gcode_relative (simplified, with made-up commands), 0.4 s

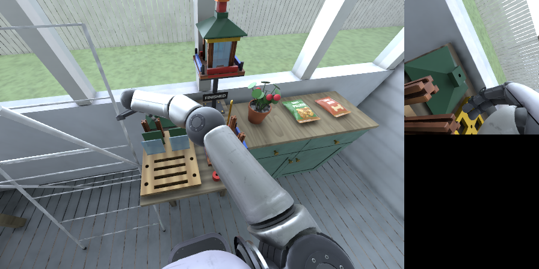R 657 54 964, -2 -26 -97, 100 -8 0, 32, tips 13 17 105, 20 61 105, 6 62 105, -8 34 55. Base. Head -15 51. Camera 125 -21 1440, 61 -17 -78, -27 -96 0

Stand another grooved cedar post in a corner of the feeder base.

G91 G1 X0.1 Y-0.1 Z-10.4 A0.0 B0.0 C0.0 S32.3
